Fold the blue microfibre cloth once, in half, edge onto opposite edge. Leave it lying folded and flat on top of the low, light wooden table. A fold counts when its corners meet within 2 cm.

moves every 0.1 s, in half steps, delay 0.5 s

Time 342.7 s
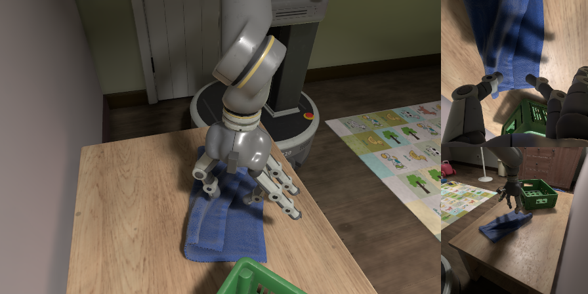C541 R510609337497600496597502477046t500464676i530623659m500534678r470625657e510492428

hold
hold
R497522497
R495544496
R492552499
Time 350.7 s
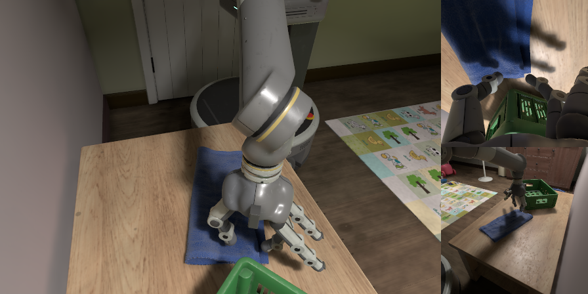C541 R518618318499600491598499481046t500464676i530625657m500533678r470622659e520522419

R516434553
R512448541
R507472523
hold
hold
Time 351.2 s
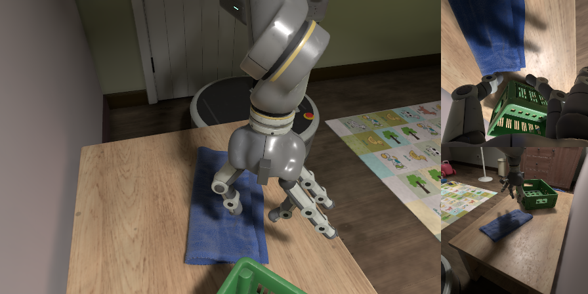C541 R520598325499600491598499481046t500464676i530625657m500533678r470622660e518499424

R498500499
hold
hold
R498522490500498500500
R496546480499494502500
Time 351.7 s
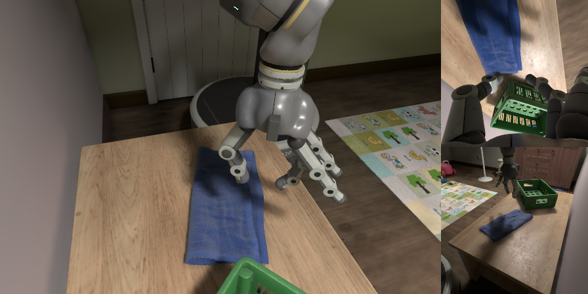C541 R522589333499600491598499481046t500464676i530625657m500533678r470622660e516483430

R493570471499492502500
R492580464498492504500
R491588461498492504500
R494586464497492503500
R493570471497492503500
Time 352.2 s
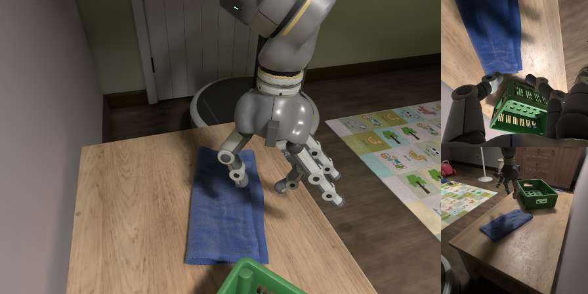C541 R522592331500600491598499482046t500464676i530625657m500533678r470622660e516485429

R495554478497494501500
R498538486
R499528493
R501522498
R500522500
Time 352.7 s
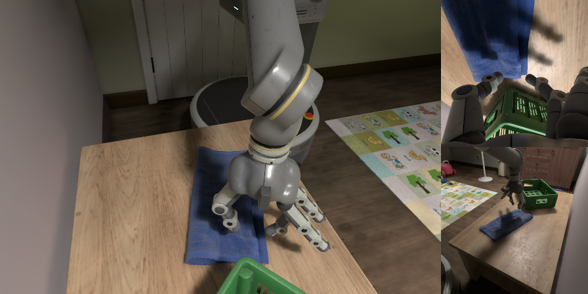C541 R520615322498600491599501489046t500464676i530625657m500533678r470622660e519509421

R500512500
hold
R500500500
hold
R500500500t500504500m500496500r500503497
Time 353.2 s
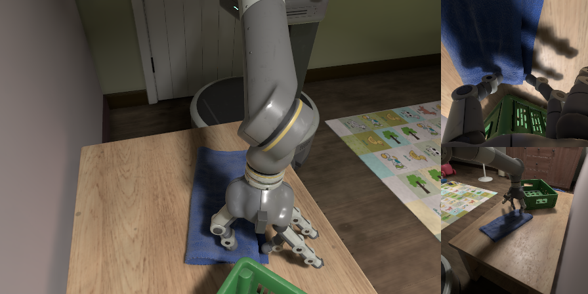C541 R519624319498599490600502491046t500464676i530625657m500533678r470622660e521522419

R496498500t500505500
R493500501t500505500m500495500
R491500500t500505500m500496500
R491500500t500505500m500496500
R491500500t500505500m500496500
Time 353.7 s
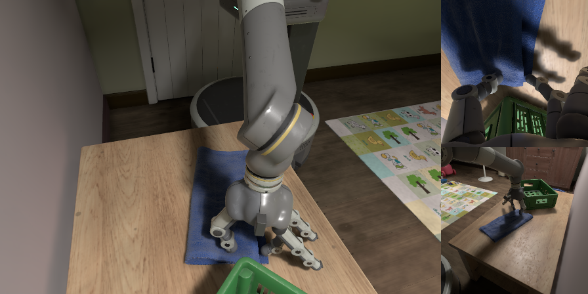C541 R519625319497599490600502491046t500464676i530625657m500533678r470622660e521524419

R491500500t500505500m500496500
R491500500t500505500m500496500
R492500503t500505500m500496500
R492500503t500505500m500496500
R491500500t500504500m500496500
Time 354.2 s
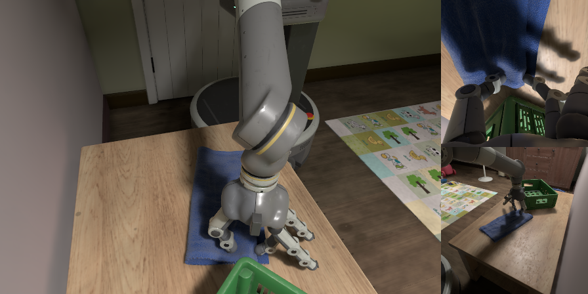C541 R517625319498599490600502491032t500472676i530625657m500527678r470621660e520524420

R491500500t500504500m500495500
R493500501t500504500m500495500
R496498500t500504500m500495500
Rt500504500m500495500
Rt500504500m500495500
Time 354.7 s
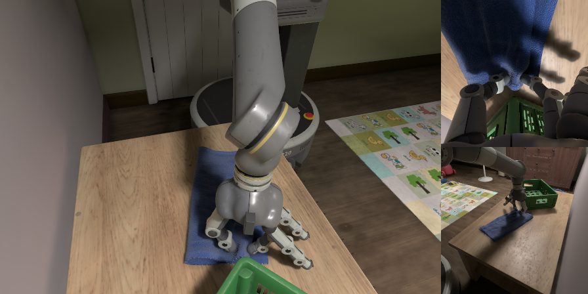C541 R515625320498599490600502491019t500479676i530625657m500521678r470621660e519523420

R500498500t500504500m500495500
R497480501t500505500m500494499
R495460502t500505500m500493499
R493450501t500502499m500495498
R493456501t500506498i500498501m500489496r500502498
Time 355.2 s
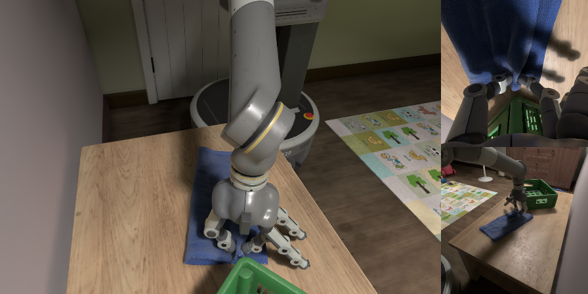C541 R513625320498599490600502491009t500484676i530625657m500515678r470621660e518524420

R496474500t500510496i500494505m500483493r500498501
R498490499t500512495i500493506m500480492r500494505
Ri500492506r500493505
Ri500492506m500482492r500495504
Ri500492506r500496503
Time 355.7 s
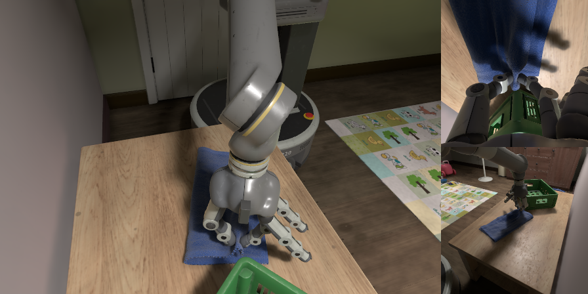C541 R512617320497599490600502491006t500485677i530625657m500515680r470621660e517517420

Ri500492505r500499501
R503498503t500510496i500492505
R510492507i500492505m500483493r500499500
R519486511t500509496i500492505m500484493
R525484513i500493504r500498501
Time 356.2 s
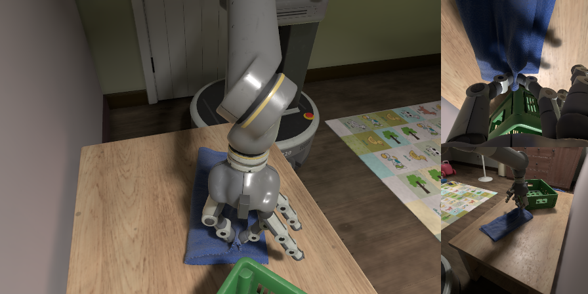C541 R512615320498599490600502491003t500487676i530614666m500513679r470609670e516515421

R523486512i500496502r500495503
R514492508m500485493r500494504
Ri500498500
Rr500498501
Ri500497501m500485494r500501499
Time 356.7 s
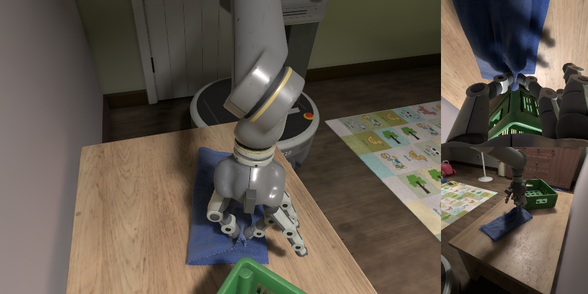C541 R515613321498599490600502491003t500487676i530601674m500513679r470607670e516511421

Rr500501499
R500500500i500498501r500499500
R503506497r500497501
R508516497r500497502
R510520498r500496502
R510518498
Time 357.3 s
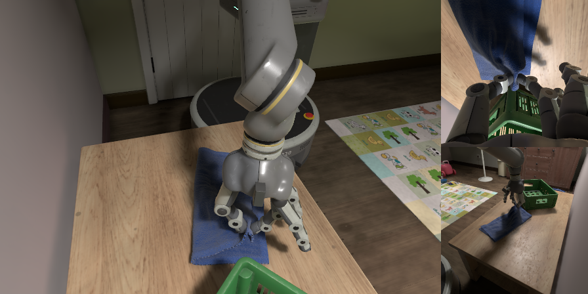C541 R517612323498599490600502491003t500487676i530597675m500513679r470602674e517507422

R510518498r500499500
R510518498r500499500
R505510498r500498500
hold
hold
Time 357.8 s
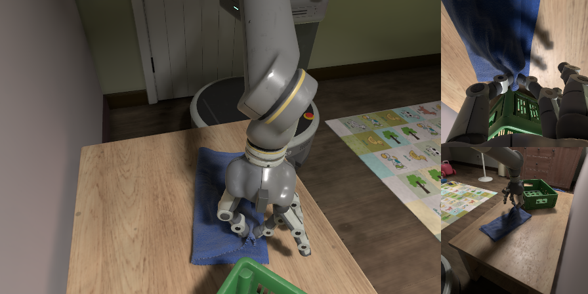C541 R519615322498599490600502491003t500487676i530595676m500513679r470598675e518509421

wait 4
Rt500506497i500502499m500488495r500503499
Rt500494499i500514493m500501497r500513494
Rt500482500i500517491m500515499r500522487
Rt500479500i500521487m500520500r500521486
Rt500482500i500516489m500519501r500516489
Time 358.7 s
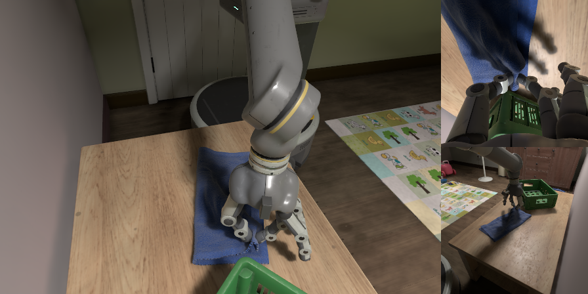C541 R520618322498599490600502491003t500487676i530595676m500513679r470595676e519512420

Rt500490500i500511491m500510500r500510492
Rt500496500i500506495r500506495
Ri500505496
hold
hold
hold
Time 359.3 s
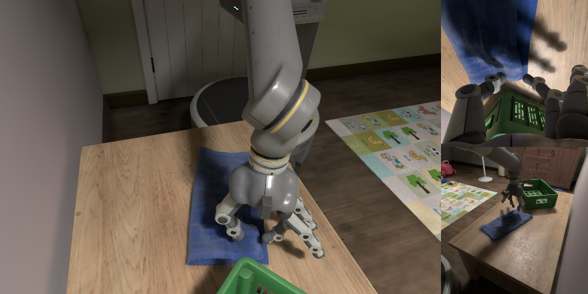C541 R520618322498599490600502491039t500468676i530618663m500530678r470619662e519512420

hold
R502486501
R502462501
R502440505
R502430514
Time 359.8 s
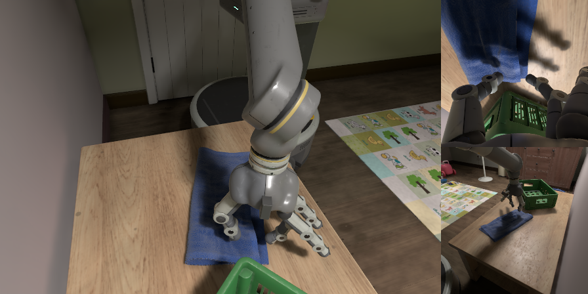C541 R520618322498599490600502491047t500464676i530624657m500534678r470624657e519512420

R507424529
R512420547
R512424551
R509440543
R507464529
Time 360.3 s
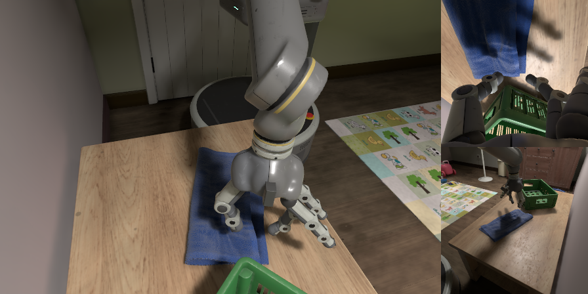C541 R521609323497599490600502491047t500464676i530625657m500534678r470624657e519506422

R503484512
hold
hold
hold
R496522494502504501500
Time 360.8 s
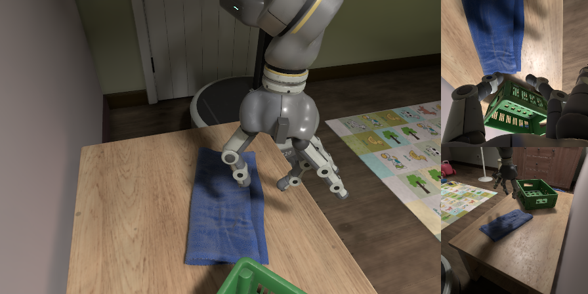C541 R524590334497599489600502491047t500464676i530625657m500534678r470624657e517482430

R493548486504506500500
R490572478505510498500
R488582473505512498500
R489588471507512499500
R489588471506512501500
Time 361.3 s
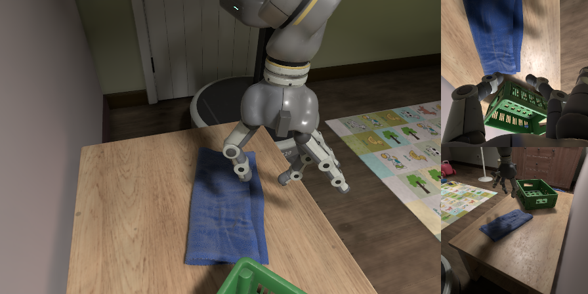C541 R524589334497599490600502491047t500464676i530625657m500534678r470625657e517480431

R490572478504510500500
R494554484502508501500
R495536491
R499526497
R499522497
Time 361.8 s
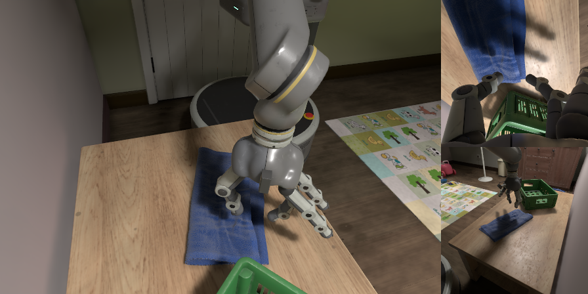C541 R521611328498600497598502481047t500464676i530625657m500534678r470625657e519502423

R501522498
R500514500
hold
hold
hold
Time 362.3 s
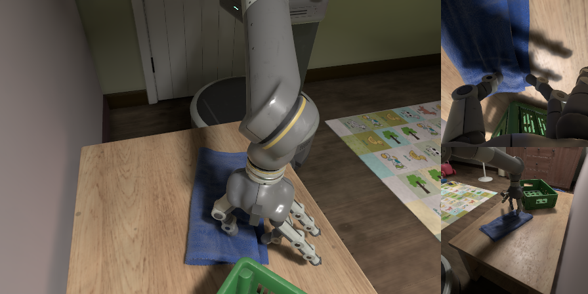C541 R519623325497600499597502476047t500464676i530625657m500534678r470625657e522522419

R496500500t500505500m500495500
R493500501
R490500502t500505500
R492498503t500505500m500495500
R492498503t500505500m500495500
R492500503t500505500m500495500
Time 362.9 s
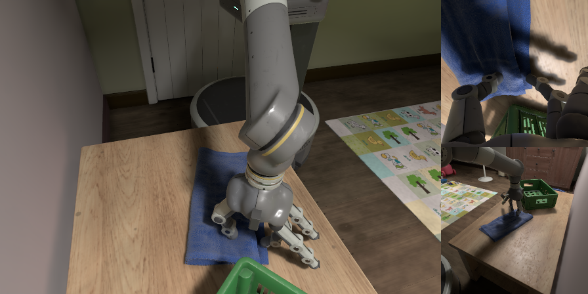C541 R520625325497600499597502476047t500464676i530625657m500534678r470625657e522524419

R492500503t500505500m500495500
R492498503t500505500m500495500
R490498502t500505500m500495500
R490500502t500504500m500495500
R492500503t500504500m500495500
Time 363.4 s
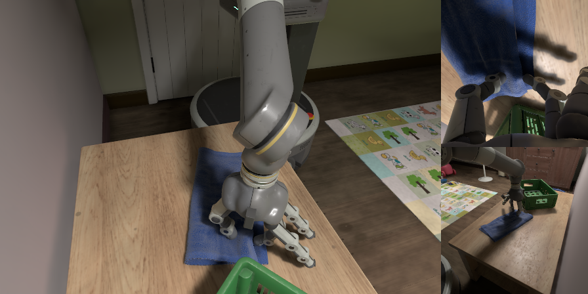C541 R517625325497600498597502476032t500472676i530625657m500527678r470625657e521523419

R493500501t500504500m500495500
R496500500t500504500m500495500
Rt500504500m500495500
Rt500504500m500495500
R499496502t500504500m500495500
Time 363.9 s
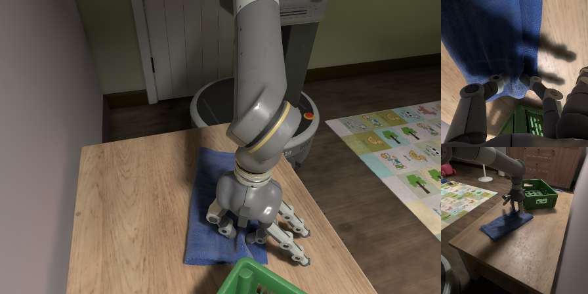C541 R515625326497600499597502476018t500479676i530625657m500520678r470625657e519522420

R497478501t500504500m500494500
R495460502t500505500m500494499
R493452501t500506500m500492499
R495456502501500498500t500504498i500499501m500493497
R497472501t500508496i500496504m500486494r500495504
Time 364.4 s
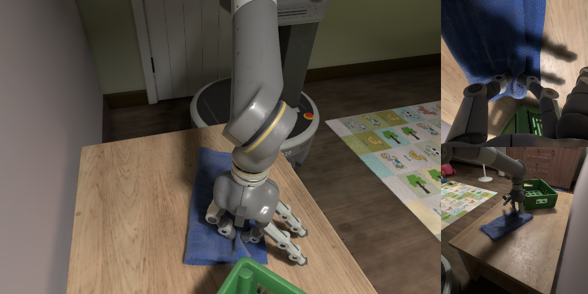C541 R514625326497600499597502476007t500484676i530625657m500514678r470625657e519522420

Rt500513494i500493506m500480491r500493506
Ri500492507r500492506
Ri500490508r500492506
Ri500493505r500492506
Ri500494504r500492505
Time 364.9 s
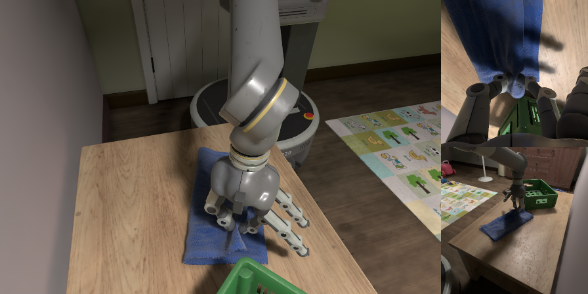C541 R513616326498600498597502476004t500485677i530625657m500512680r470625657e517514421

R502500501r500492505
R512500503t500512495i500495503m500482492r500492505
R523502504i500494503r500492505
R526508505i500494503m500483493r500492505
R524514506t500511496i500495503r500491504
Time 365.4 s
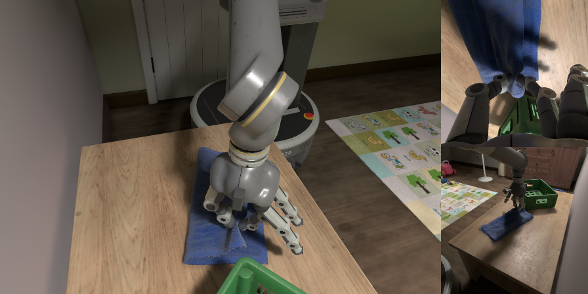C541 R513615326498600499597502476002t500485677i530612667m500511679r470614665e517513421

R517518506i500494503r500494503
R511524505r500496502
R505526504
R504524502i500497501
R502522501i500497501
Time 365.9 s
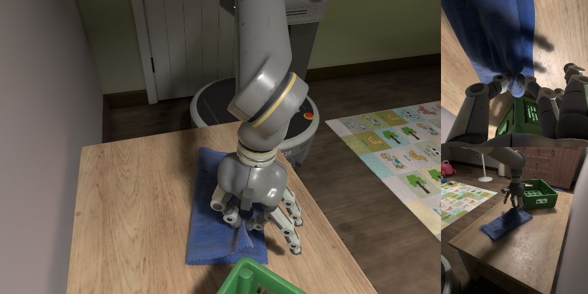C541 R516615327498600499597502476002t500485677i530604672m500511679r470603672e518512421

R499522502
R499514502
hold
hold
hold
